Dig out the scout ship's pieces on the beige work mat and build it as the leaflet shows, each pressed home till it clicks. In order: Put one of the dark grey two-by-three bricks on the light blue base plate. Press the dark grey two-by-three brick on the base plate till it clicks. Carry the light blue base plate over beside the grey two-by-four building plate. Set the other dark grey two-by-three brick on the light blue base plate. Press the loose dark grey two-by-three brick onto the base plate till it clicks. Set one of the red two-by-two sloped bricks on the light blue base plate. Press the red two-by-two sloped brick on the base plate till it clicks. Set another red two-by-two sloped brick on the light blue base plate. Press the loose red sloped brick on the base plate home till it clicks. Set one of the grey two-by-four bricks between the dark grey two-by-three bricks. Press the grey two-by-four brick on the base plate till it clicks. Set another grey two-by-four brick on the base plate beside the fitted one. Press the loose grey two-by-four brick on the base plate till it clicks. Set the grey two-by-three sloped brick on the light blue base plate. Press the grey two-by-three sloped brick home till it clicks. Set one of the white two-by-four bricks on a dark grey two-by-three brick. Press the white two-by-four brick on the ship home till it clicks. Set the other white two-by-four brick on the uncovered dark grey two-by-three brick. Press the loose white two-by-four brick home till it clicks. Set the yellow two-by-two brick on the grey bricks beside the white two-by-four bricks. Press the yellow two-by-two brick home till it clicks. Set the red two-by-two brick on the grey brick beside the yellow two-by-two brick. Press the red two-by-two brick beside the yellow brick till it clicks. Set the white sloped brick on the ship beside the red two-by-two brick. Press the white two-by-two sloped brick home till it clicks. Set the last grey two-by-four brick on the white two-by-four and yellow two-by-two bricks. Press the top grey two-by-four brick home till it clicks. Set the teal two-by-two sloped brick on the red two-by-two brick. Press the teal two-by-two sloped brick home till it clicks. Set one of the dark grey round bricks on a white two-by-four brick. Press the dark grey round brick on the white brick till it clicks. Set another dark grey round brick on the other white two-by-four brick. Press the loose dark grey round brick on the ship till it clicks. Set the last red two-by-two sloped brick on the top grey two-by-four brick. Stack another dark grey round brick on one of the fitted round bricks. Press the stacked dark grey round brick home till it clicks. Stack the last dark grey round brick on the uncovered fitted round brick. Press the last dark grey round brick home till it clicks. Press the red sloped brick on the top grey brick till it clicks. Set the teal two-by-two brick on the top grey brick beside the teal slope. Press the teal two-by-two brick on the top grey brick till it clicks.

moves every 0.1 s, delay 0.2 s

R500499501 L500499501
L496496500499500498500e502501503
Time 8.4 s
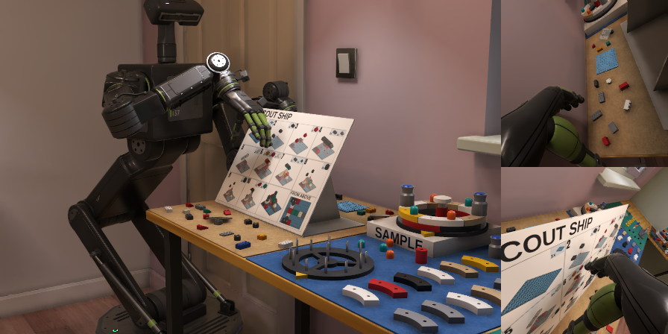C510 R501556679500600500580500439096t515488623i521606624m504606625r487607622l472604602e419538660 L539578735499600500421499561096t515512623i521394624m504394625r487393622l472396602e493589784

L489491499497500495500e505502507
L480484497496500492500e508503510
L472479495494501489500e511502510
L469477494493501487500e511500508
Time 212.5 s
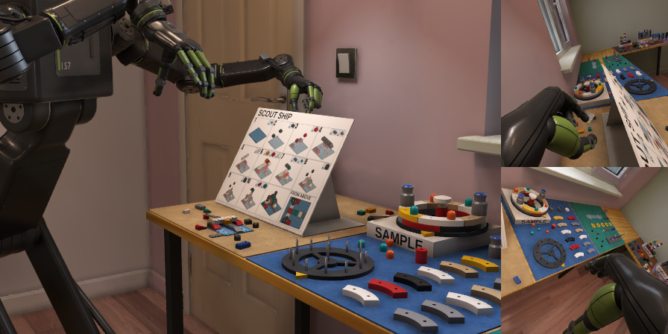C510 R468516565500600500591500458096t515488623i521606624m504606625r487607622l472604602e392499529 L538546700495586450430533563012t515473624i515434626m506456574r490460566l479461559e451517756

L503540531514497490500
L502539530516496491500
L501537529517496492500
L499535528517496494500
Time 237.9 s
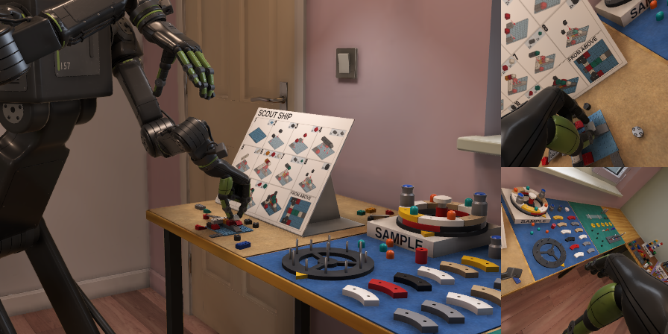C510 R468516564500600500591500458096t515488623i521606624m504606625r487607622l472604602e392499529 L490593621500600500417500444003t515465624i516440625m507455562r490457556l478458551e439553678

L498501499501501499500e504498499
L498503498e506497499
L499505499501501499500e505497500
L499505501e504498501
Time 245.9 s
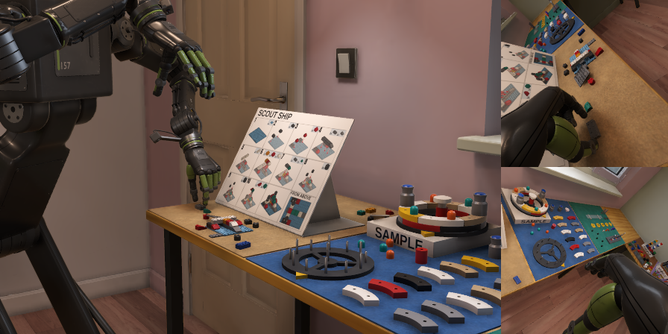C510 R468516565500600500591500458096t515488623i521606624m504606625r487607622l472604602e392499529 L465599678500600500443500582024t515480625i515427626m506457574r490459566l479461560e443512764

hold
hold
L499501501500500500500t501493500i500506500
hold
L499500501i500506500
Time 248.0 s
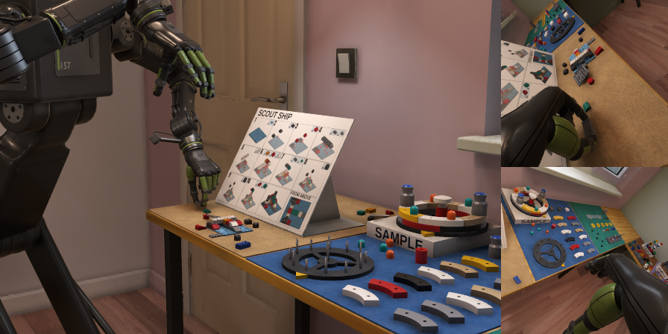C510 R468516565500600500591500458096t515488623i521606624m504606625r487607622l472604602e392499529 L466597676500600501443499582015t515474624i515433625m507457564r490459557l479460552e444512763

L517489455504501502500
L517488451504501502500e526528460
L517489451503501501500e526524456
L516490451502501500500
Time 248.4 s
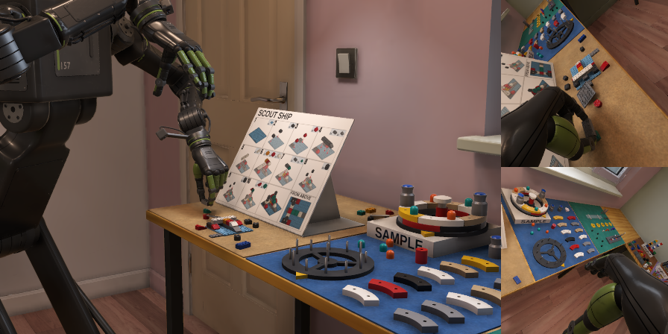C510 R468516565500600500591500458096t515488623i521606624m504606625r487607622l472604602e392499529 L473593659496600506444493583015t515474624i515433625m507456563r490458556l478459552e453524750

L515491451501501500500
L514495452498501499500
L513500456495500498500
L510504470494501497500
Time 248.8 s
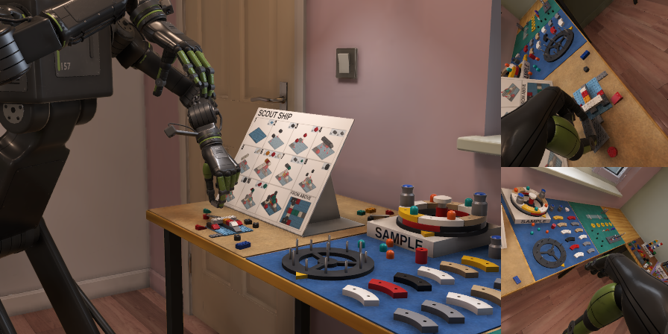C510 R468516564500600500591500458096t515488623i521606624m504606625r487607622l472604602e392499529 L480590637496600507446492584015t515474624i515433625m507456563r490458556l478459552e462532731

L507505485495502497500
L503504495497501498500
hold
L500499501499500499500
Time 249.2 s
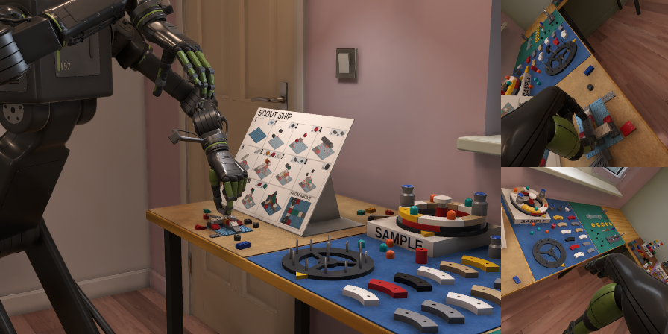C510 R468516564500600500591500458096t515488623i521606624m504606625r487607622l472604602e392499529 L484592628499600501447499585015t515474624i515433625m507456563r490458556l478459552e462535724

hold
hold
hold
hold
L499499502
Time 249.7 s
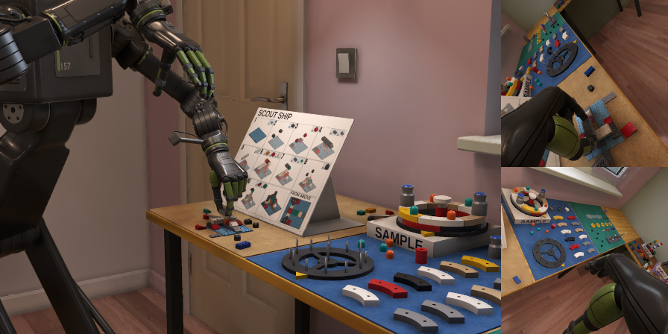C510 R468516564500600500591500458096t515488623i521606624m504606625r487607622l472604602e392499529 L484592628500600500447500585015t515474624i515433625m507456563r490458556l478459552e462535725

hold
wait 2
L500503501
L500507502
L499506502
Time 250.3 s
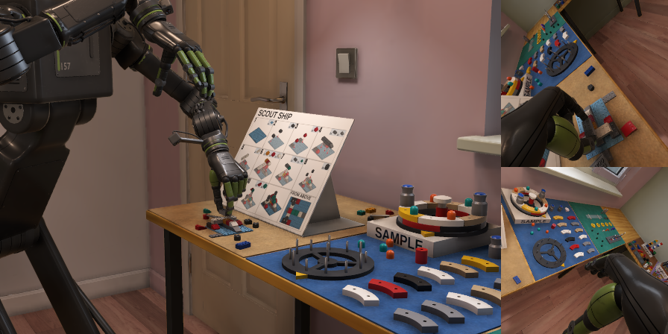C510 R468516564500600500591500458096t515488623i521606624m504606625r487607622l472604602e392499529 L484592628500600500447500585015t515474624i515433625m507456563r490458556l478459552e462535725

L498503501
L499501501
hold
hold
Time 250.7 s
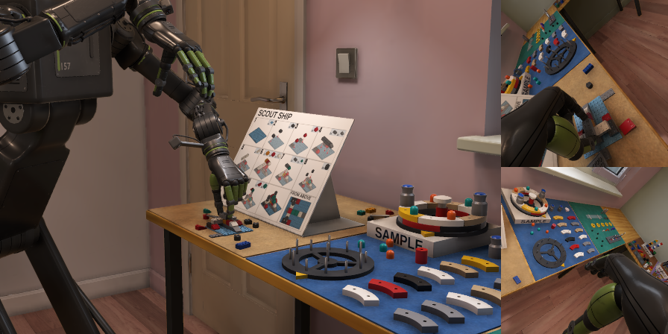C510 R468516564500600500591500458096t515488623i521606624m504606625r487607622l472604602e392499529 L484595629500600500447500585015t515474624i515433625m507456563r490458556l478459552e461536725

L499500501t500493498i501508498
L499499501t500499500i500500501
Lt500502500i500498500
Lt500504500i500496500
L499497501i500497499
L499494500
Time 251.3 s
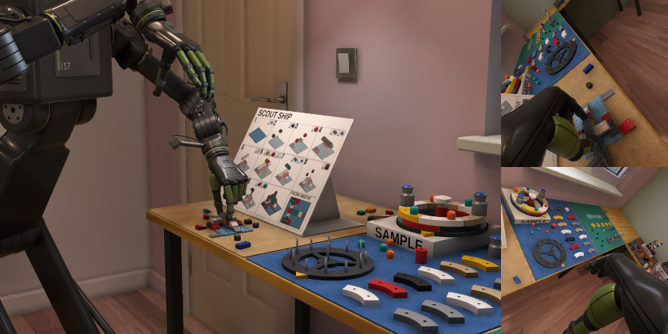C510 R468516564500600500591500458096t515488623i521606624m504606625r487607622l472604602e392499529 L484595629500600500447500585018t515476624i515431626m507456563r490458556l478459552e461536725

L499492500i500498500m500501505r500501502l500501502
L498491502t501500500m500500506r500502506l500502505
L494493511m500500506r500500505l500501504
L489495519m500500506r500501503
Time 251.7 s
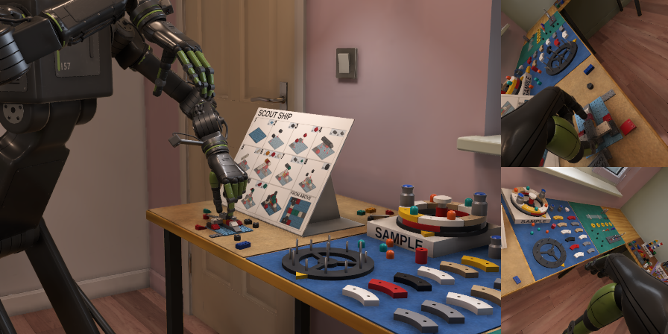C510 R468516564500600500591500458096t515488623i521606624m504606625r487607622l472604602e392499529 L484593629500600500447500585022t515479624i515428625m507456565r490458557l478460552e461535726

L491498516m500500505r500500502l501500502
Lm500501504r500500502
Lm500500502r500500502
Lr500500502l500500502
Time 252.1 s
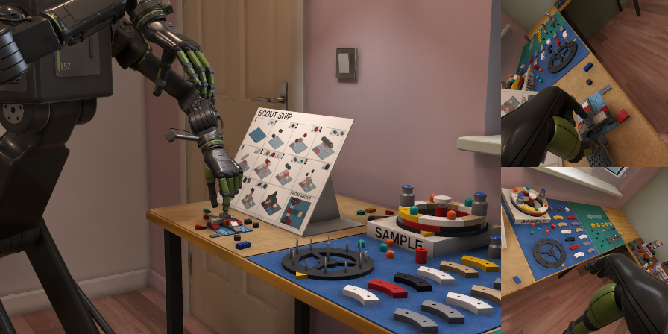C510 R468516565500600500591500458096t515488623i521606624m504606625r487607622l472604602e392499529 L481591635500600500447500585022t515479624i515427625m507456572r490460562l478461557e460534731

Lr500500502
Lr500500502
L499500501l501500501
L499502501
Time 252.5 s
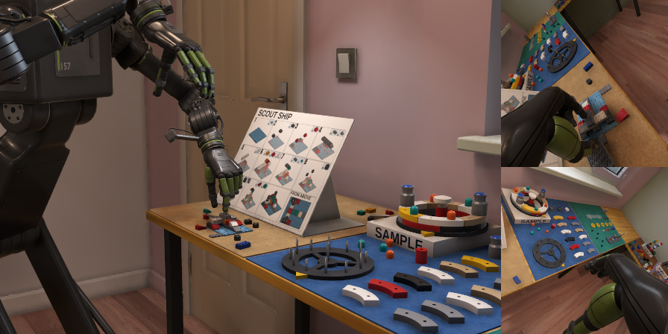C510 R468516564500600500591500458096t515488623i521606624m504606625r487607622l472604602e392499529 L481591634500600500447500585022t515479624i515427625m507457574r490459565l478461559e460534731

L499503501
L498503501
L499501501
L500501500
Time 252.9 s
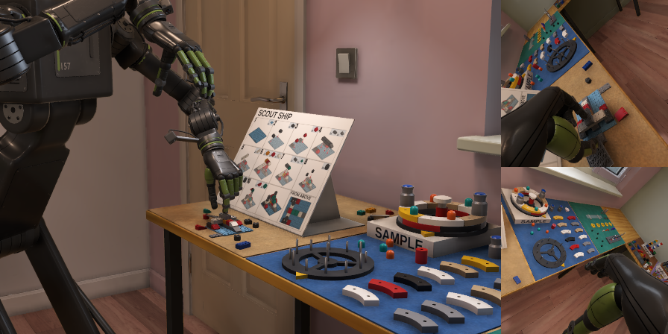C510 R468516564500600500591500458096t515488623i521606624m504606625r487607622l472604602e392499529 L481592635500600500447500585022t515479624i515428625m507457574r490459566l479461559e459534731

L500504501
L500510504i501500500
L500515507
L499518509
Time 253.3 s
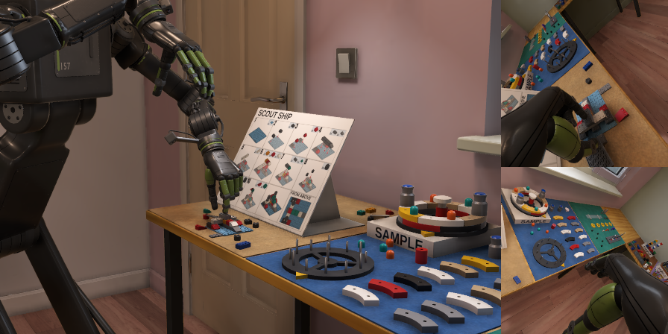C510 R468516564500600500591500458096t515488623i521606624m504606625r487607622l472604602e392499529 L481593634501600498447502585021t515479624i515429625m507457574r490459566l479461559e459534731

L497519508i500498501e499501500
L495519506i500497502
L495514504i500497502
L497505502
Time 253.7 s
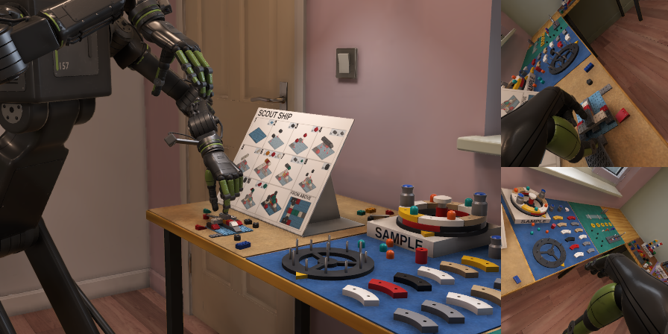C510 R468516564500600500591499458096t515488623i521606624m504606625r487607622l472604602e392499529 L482593634503600496447505585021t515479624i515430624m507457574r490459566l479461559e459534732

L498499500i500496502
L499494499
L499493499
L498494500i499500500
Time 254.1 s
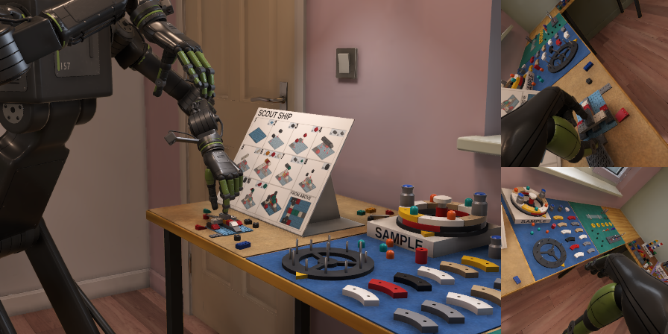C510 R469517564500600500591500458096t515488623i521606624m504606625r487607622l472604602e392499529 L481592634500600499447501585023t515479624i515426626m507457574r490459566l479461559e460534731

Li500502499
hold
hold
L507500489500505500500t500501500i500499500
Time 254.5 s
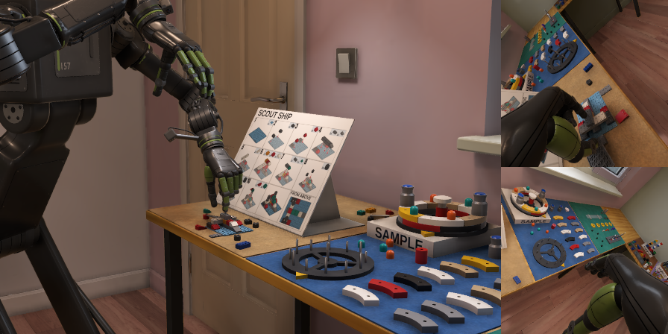C510 R468516564500600500591500458096t515488623i521606624m504606625r487607622l472604602e392499529 L481591634500600500447500585022t515479624i515427626m507457574r490459566l479461559e460533731

L512501480500510500500
L508503484500508500500
L502507495
L499507501
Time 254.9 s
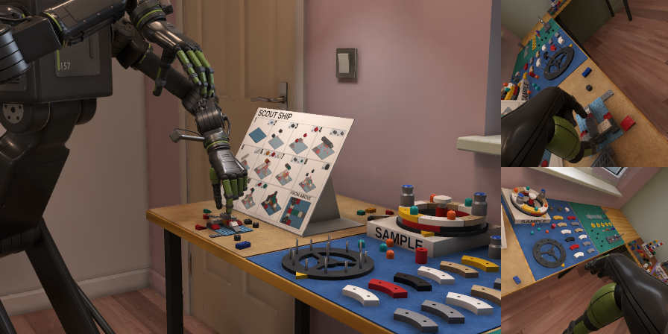C510 R468516564500600500591500458096t515488623i521606624m504606625r487607622l472604602e392499529 L485592628500600500455500589023t515480624i515427626m507457574r490459566l479461559e464533725

L498505501
L499502501
hold
hold
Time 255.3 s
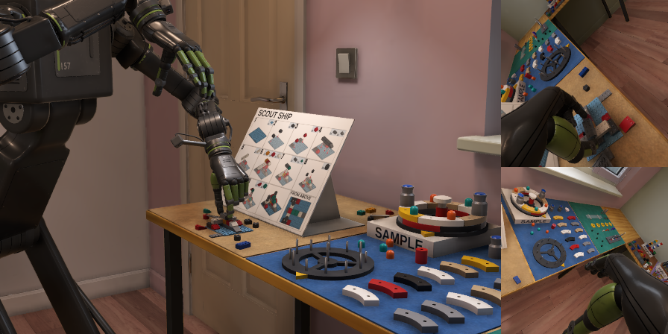C510 R468516565500600500591500458096t515488623i521606624m504606625r487607622l472604602e392499529 L484594628500600500455500590024t515480624i515427626m507457574r490459566l479461559e463534725

L499499500
Lt500495500i500506500
hold
Li500506500
Lt500496500i500506500
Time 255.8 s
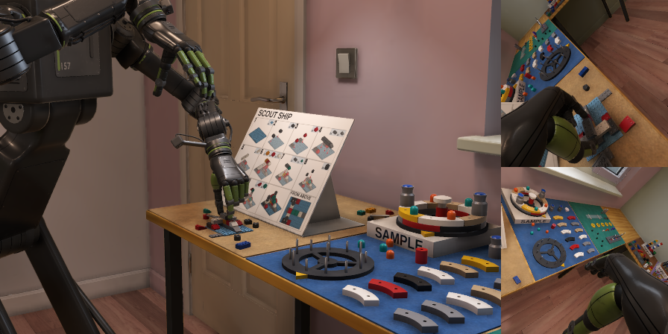C510 R468516564500600500591500458096t515488623i521606624m504606625r487607622l472604602e392499529 L484594628500600500455500589020t515478624i515429626m507457574r490459566l479461559e463534725

Lt500497499i501504499
Lt500492498i501509497m500500498r500500498l500500498
Lt501487497i502514496m500500497r500500497
Lt501486496m500500497l501500497
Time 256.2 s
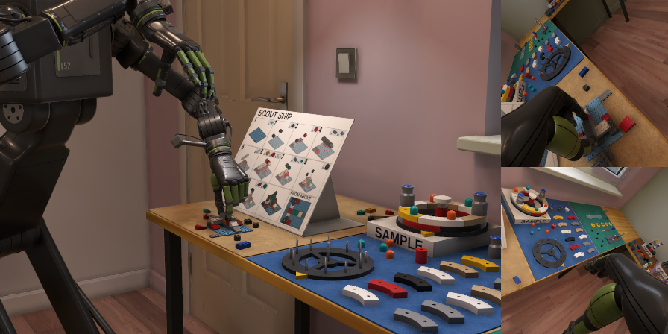C510 R468516564500600500591500458096t515488623i521606624m504606625r487607622l472604602e392499529 L484594628500600500455500590016t515476624i515433625m507456574r490459565l479461559e463534725

Lt501485497m500500497r500500497
Lm500500497r500500497l501499498
Lt501486497i502513496m500500497l500500498
Lm500500497r500500497l500500498
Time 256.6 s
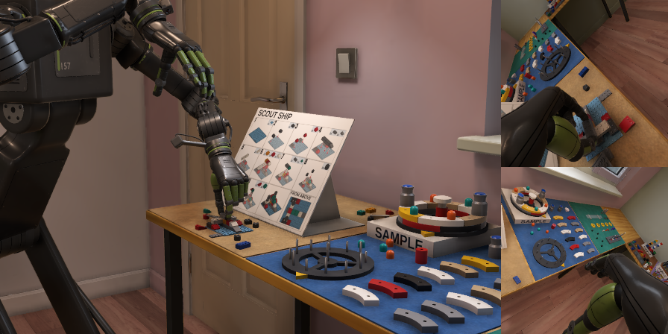C510 R468516564500600500591500458096t515488623i521606624m504606625r487607622l472604602e392499529 L484594628500600500455500590015t515475624i515433625m507456570r490459562l479461556e463534725

Lm500500497l500500498
hold
L499500500m500500497r500499497l500499498
L499501500
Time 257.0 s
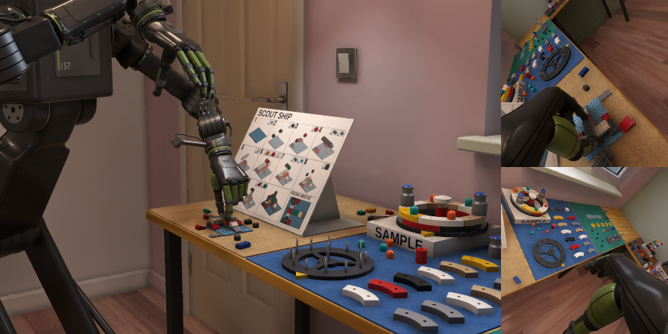C510 R468516564500600500591500458096t515488623i521606624m504606625r487607622l472604602e392499529 L484594628500600500455500590015t515475624i516434625m507456566r490460559l479460554e463534725

hold
Lm500499498r500499499l500499499
hold
hold
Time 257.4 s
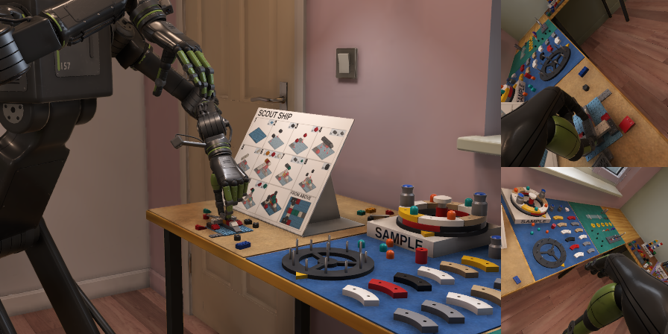C510 R468516564500600500591500458096t515488623i521606624m504606625r487607622l472604602e392499529 L484595628500600500455500590016t515475624i516433625m507456563r490458557l478459552e463534725

L500498501r499499499
L500497501500499500500
L500498501500493500500
L499499501499487500500
L499499501499490500500
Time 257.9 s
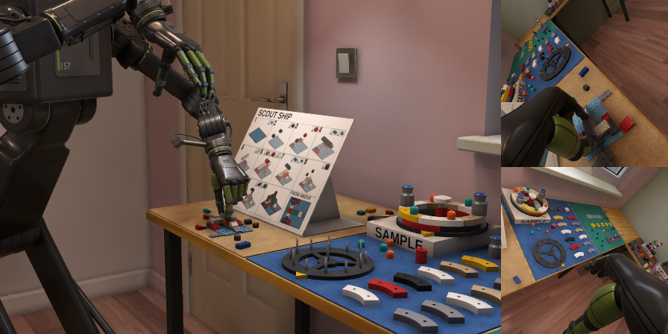C510 R468516564500600500591500458096t515488623i521606624m504606625r487607622l472604602e392499529 L485594628500600500454499589016t515475624i516434625m507455562r490457556l478459551e462534725

L500500501
L500501501
L499502501
hold
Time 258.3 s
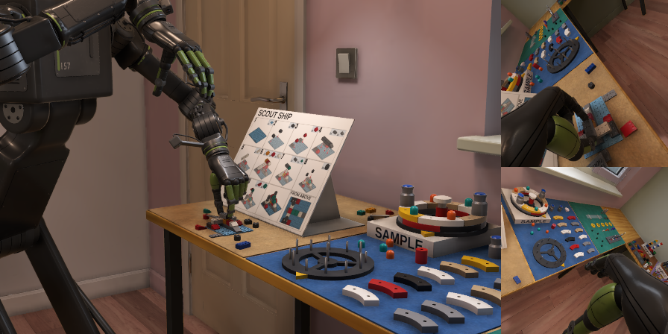C510 R468516564500600500591500458096t515488623i521606624m504606625r487607622l472604602e392499529 L485594629500600500444500583016t515475624i516434625m507455562r489457556l478459551e461536725

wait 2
L499500501t501493499i500507499
L499499501t500501500i500501500
Lt500502500i500498500
Lt500504500i501496500
L500498501
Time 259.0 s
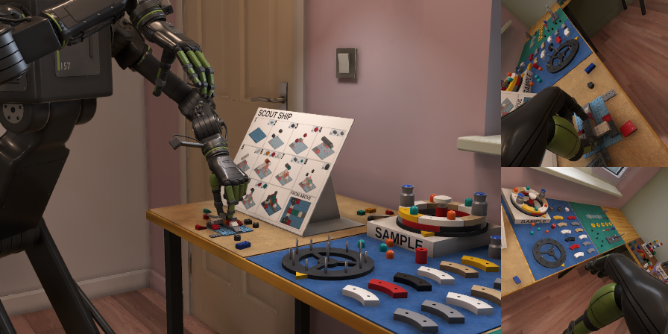C510 R468516564500600500591500458096t515488623i521606624m504606625r487607622l472604602e392499529 L484595629500600500444500583017t515476624i515432625m507455562r489457556l478459551e461536725

L500495501i500498500
L499492501i499499500m500501505r500500503l500501502
L498491502i499499500m500501506r500501504l501502505
L493493511m499499507r501502507l500501504
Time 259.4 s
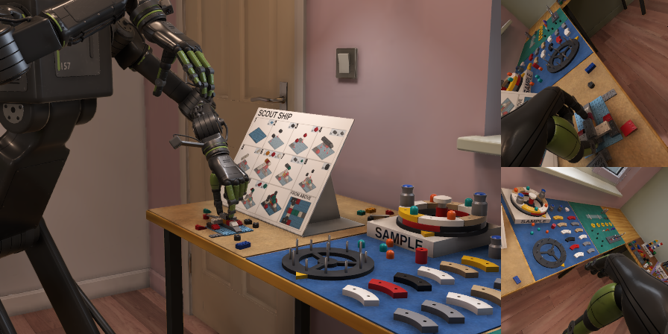C510 R468516564500600500591500458096t515488623i521606624m504606625r487607622l472604602e392499529 L485594629500600500444500583022t515479624i516429625m507455562r489457556l478459551e461536725

L488496518i500499500m499500506r500501504
L490498515m500500505r500499504l500500502
Lm500500502r500500502
Lm500500502r500500502
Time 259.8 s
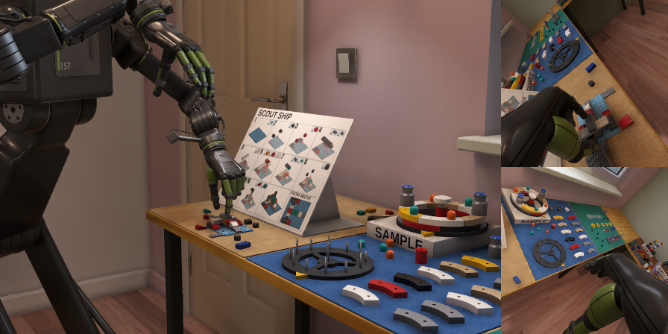C510 R468516564500600500591500458096t515488623i521606624m504606625r487607622l472604602e392499529 L482592633500600500444500583023t515479624i515428625m506456570r490459562l478460556e460535730

Lm500500502l501500502
Lr500500502
hold
L499500500r500501501
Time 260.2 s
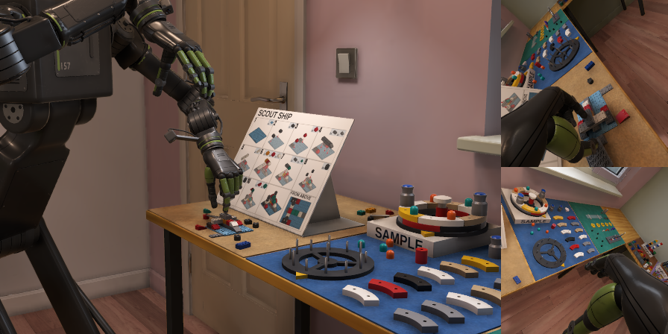C510 R468516564500600500591500458096t515488623i521606624m504606625r487607622l472604602e392499529 L481591634500600500444500583023t515479624i515427625m506456574r490459564l478460558e459535731

L499501500l500501501
L498506501
L497512504
L496516506
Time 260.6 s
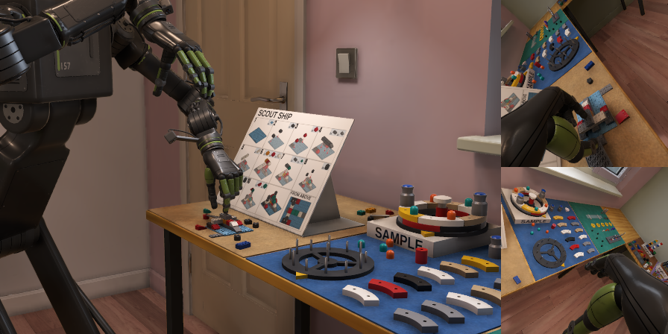C510 R468516564500600500591500458096t515488623i521606624m504606625r487607622l472604602e392499529 L481592634500600499444501583022t515479624i515428625m506456574r490460566l478461559e459535731

L496519508
L498520509i500499501
L500520511
L501515509
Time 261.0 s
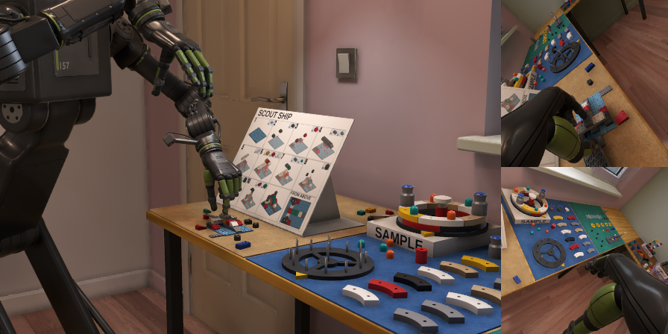C510 R468516564501600500591499458096t515488623i521606624m504606625r487607622l472604602e392499529 L481593634502600495445505583022t515479624i515428624m506456574r490460566l478461560e458536732

L500506504i500499502e506497494
L499499501506499502500
L499495500
L499494500i499499500
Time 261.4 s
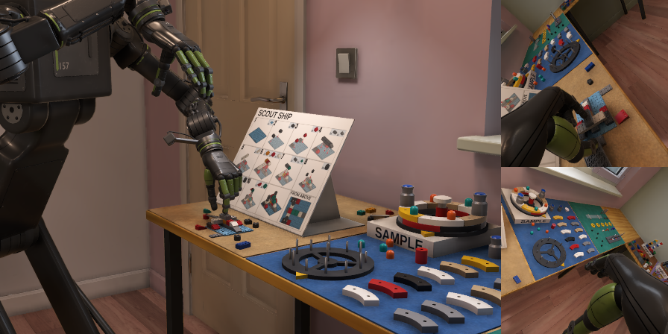C510 R468516564500600500591500458096t515488623i521606624m504606625r487607622l472604602e392499529 L481592634501600498444502583023t515479624i516427626m506456574r490460566l478461560e459534731

hold
L498497501i500501499
hold
hold
